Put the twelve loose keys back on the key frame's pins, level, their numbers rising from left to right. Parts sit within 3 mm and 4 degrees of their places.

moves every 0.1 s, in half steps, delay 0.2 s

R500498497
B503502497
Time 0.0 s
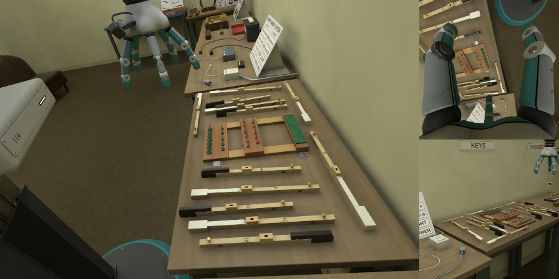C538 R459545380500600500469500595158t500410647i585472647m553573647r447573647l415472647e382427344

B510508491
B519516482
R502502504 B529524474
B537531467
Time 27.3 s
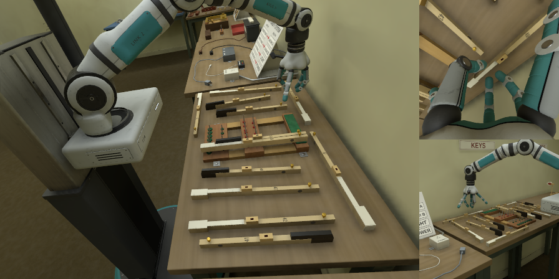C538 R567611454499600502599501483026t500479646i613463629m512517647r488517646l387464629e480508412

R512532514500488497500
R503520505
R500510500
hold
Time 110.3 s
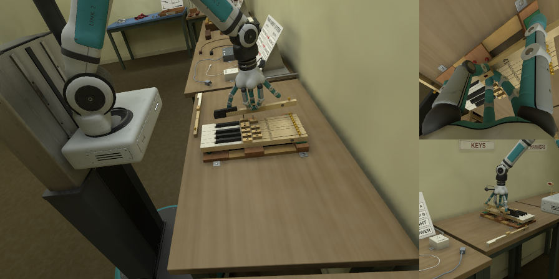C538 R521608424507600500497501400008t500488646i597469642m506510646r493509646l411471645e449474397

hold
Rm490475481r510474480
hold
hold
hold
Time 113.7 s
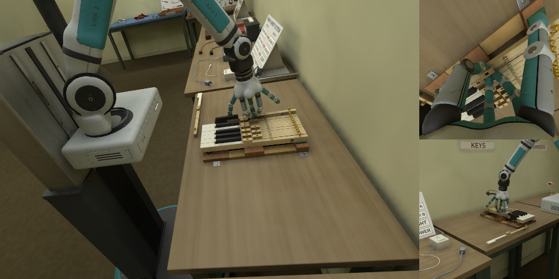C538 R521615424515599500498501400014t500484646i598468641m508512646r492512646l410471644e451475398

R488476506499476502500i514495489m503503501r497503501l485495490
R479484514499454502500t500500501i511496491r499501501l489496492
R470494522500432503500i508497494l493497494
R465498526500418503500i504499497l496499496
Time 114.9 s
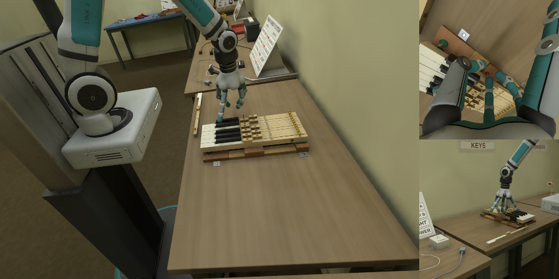C538 R503610438502599510599500485027t500479647i613464629m512517646r487518646l391465633e442471399

R461498530497408500500
R459498529498408499500
R459498529498408499500
R458498531498408499500
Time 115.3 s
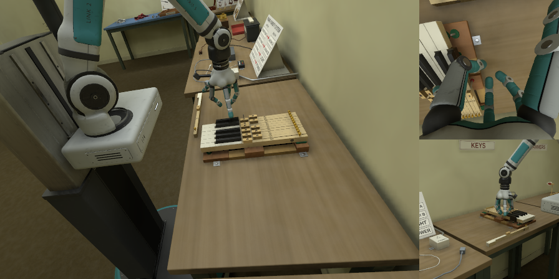C538 R494610445496600507586500551027t500479647i613464629m512517646r487518646l391465633e441471402

R460498532498408499500
R459498529501408498500
R459498529501410498500
R459498529500410497500
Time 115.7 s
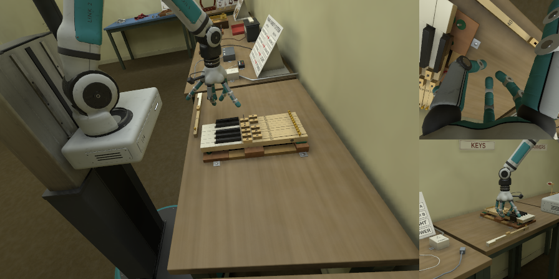C538 R486610451494600502534500594027t500479647i613464629m512517646r487518646l391465633e438471406

R458498531500408497500
R458498531502408497500
R459498529502408497500
R459496529501410498500
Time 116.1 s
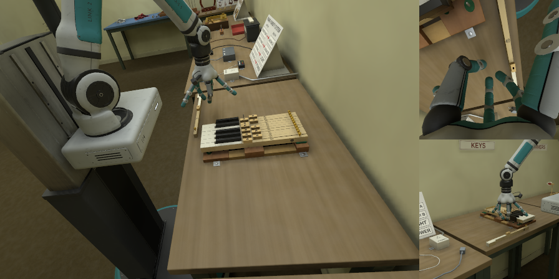C538 R477610458496600498466500594027t500479647i613464629m512517646r487518646l391465633e435471409

R459498529503410500500
R462500529503412500500
R465506526504418498500
R470520522504432498500
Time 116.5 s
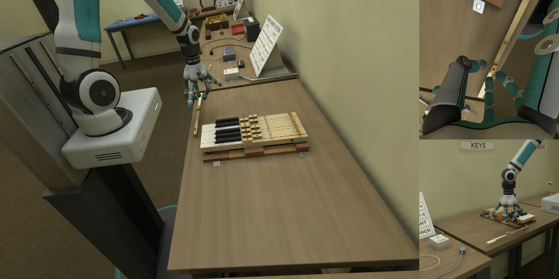C538 R469610465499600498414500552027t500479647i613464629m512517646r487518646l391465633e431470411

R476532514503448500500
R487536507502470501500
R493532502502486501500
R497522500
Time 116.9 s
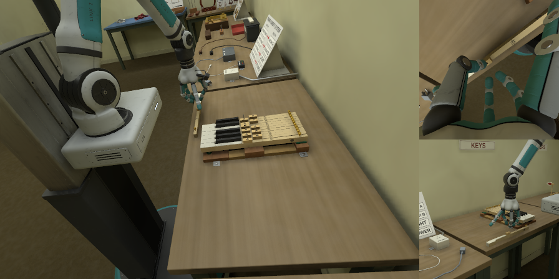C538 R463615470500600500400500508027t500479647i613464629m512517646r487518646l391465633e430472415

R498512499
hold
hold
hold
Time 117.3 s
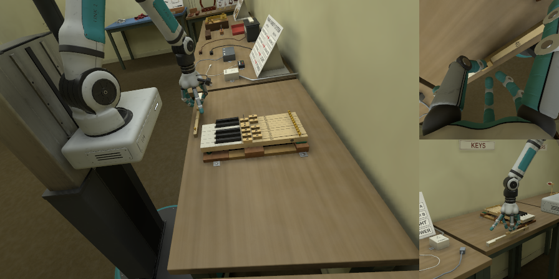C538 R462619470500600500400500504027t500479647i613464629m512517646r487518646l391465633e431474419

R500508497
R501520498t500502500m500499500r501499500l496498496
R501528498t500505500m498497500r503496500
R501528498t500505500
R500522497t500505500m497497500r503496500
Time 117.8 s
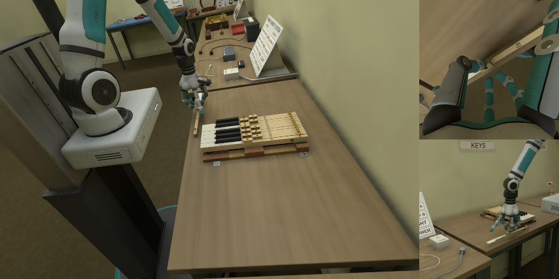C538 R463621470500600500400500505026t500479647i613464629m512517646r488517646l391465633e433475420

R500514497t500505500m497497500r503496500
R498506499t500505500m497497500r503496500
Rt500501500m497496500r503495500
Rt500500499m497496500r500500499
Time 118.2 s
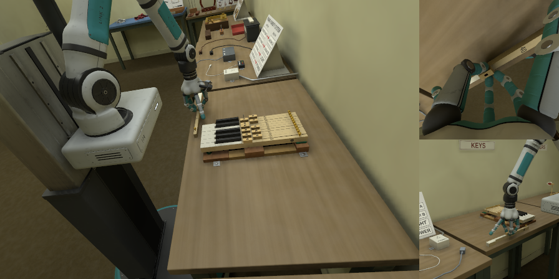C538 R463627470500600500400500505016t500485647i613464629m510514646r491513647l390464631e435478423

R500496497t500514492i498501502m495492494r506490493l499500499
R500488497t500526483i494502505m489484487r512482486l502501501
R498474499t500534474m485478480r516476480l505502504
R498454499t500531475i494502505r515476480l505502504
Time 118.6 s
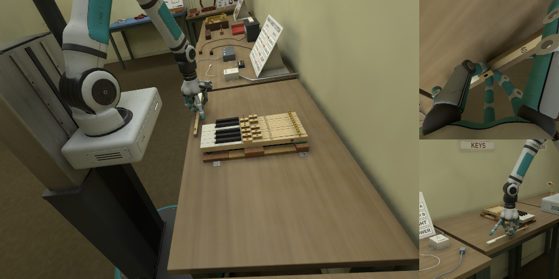C538 R463627470500600500400500505011t500486647i613464629m507511647r493511646l390464632e435478423

R500438497i494502505m486477480l504501503
R500440497t500530476i494502505l502500501
R498454499i494502504r514475480
R498474499i494502504l499500499
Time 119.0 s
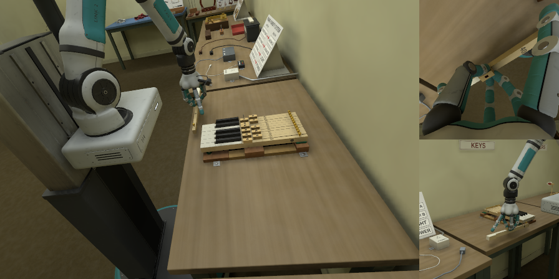C538 R463618470500600500400500505008t500489646i605466635m506511646r494511646l399467639e431473418

Ri493502504m487477480r513475480
Ri493502504
Ri493502504
hold
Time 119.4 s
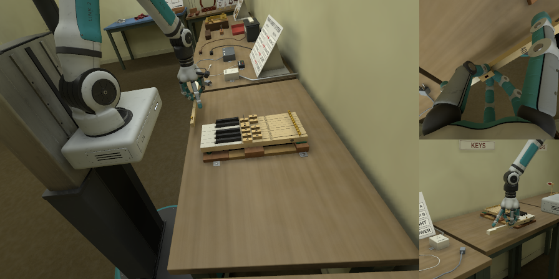C538 R463612470500600500400500505008t500489646i598468641m506511646r494511646l404469643e429471414

Ri496501502
R504492495500502500500
R509484492500506500500
R527472475500522500500
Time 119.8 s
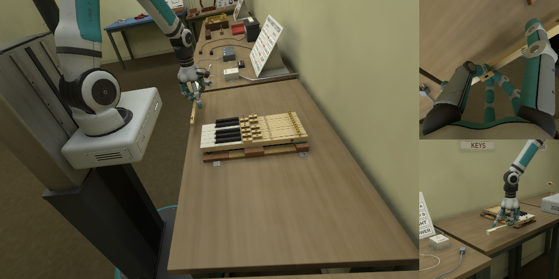C538 R463612470500600500400500505008t500489646i591470644m506511645r494511646l405469643e429471414

R552462454498544499500
R576464433497564500500i499500500m488476480r512475480
R592480419496576502500
R601494414495584503500
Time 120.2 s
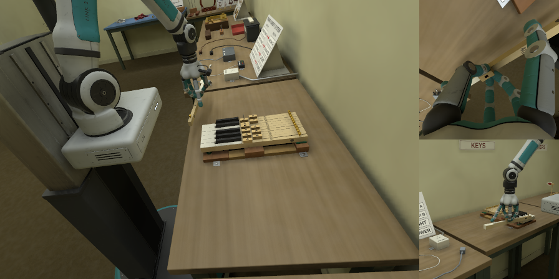C538 R469607465500600500402500522008t500489646i590471645m506511645r494511646l405469643e429469409

R605500412493586505500
R604500414493586505500
R598500414495586503500
R586500423496586502500
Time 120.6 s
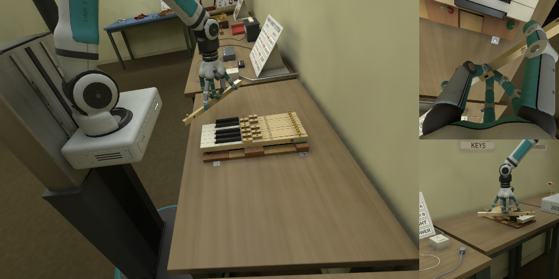C538 R490604447496600498432499573008t500489646i589471645m506511645r494511646l405469643e436470403

R570500438497586500500r511474480
R546498458499586502500
R526498477499586502500
R511498489498586499500
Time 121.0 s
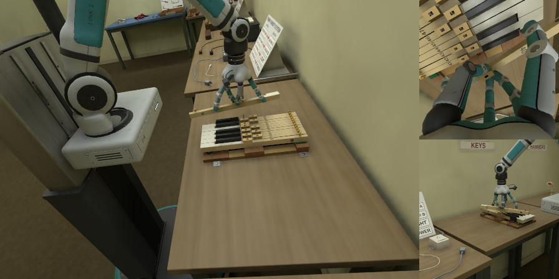C538 R509605431492600500490499599008t500489646i589471645m506511645r494511646l405469643e446473399

R502498494498584499500
R498498496500584500500m489476480
R497498498500586500500
R497498498500586500500
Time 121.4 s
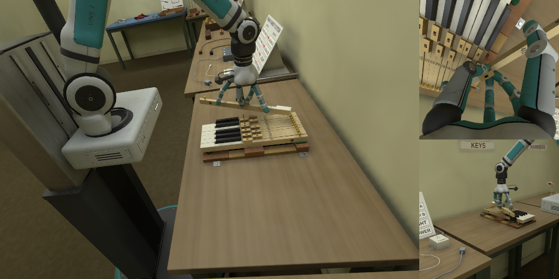C538 R513605428493600504551500586008t500489646i589471645m506511645r494511646l405469643e448473397

R497496498500586500500
R498496499500586500500
R498498499500586500500m490475481r510474481
R497498498500586500500
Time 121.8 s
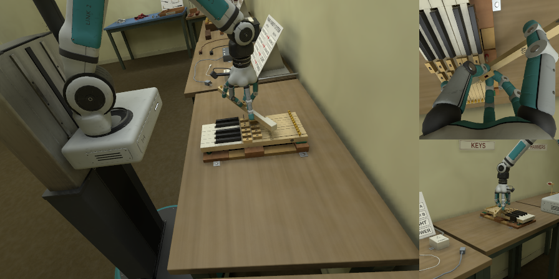C538 R513605428497600507593500538008t500489646i589471645m506511645r494511646l405469643e446472396

R497498498500586500500
R498498499501586498500
R496498499500586500500
R496496499500586500500
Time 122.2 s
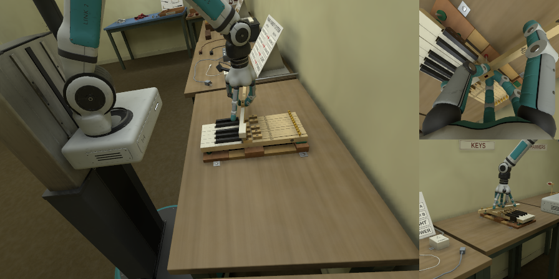C538 R513605428502600508597500475008t500488646i589471645m506511645r494510646l405469643e444471396

R498496499500586500500
R498498499500584500500
R498498499500584500500
R498498499500576500500
